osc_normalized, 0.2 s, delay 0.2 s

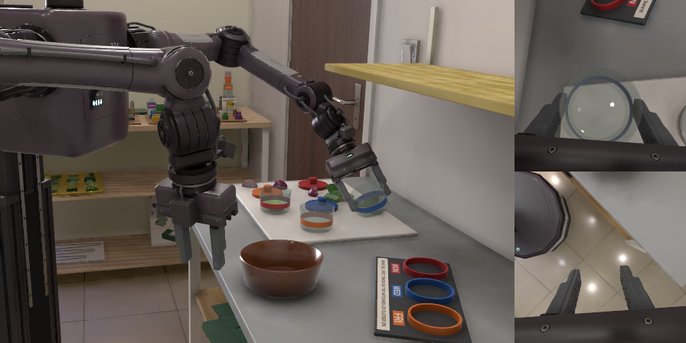R 438 -272 135, 3 18 -98, 99 -17 -1, 46. L 645 288 84, 54 -35 -76, -82 -41 -39, 78. Base. Camera 732 -1066 490, -25 94 -25, 96 26 2

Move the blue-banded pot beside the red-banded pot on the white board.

[0.000, 0.000, 0.000, 0.000, 0.000, 0.000, 0.16, -0.128, 0.000, 0.059, 0.377, -0.203, -0.337, -0.38, 0.000, 0.000, 0.000]
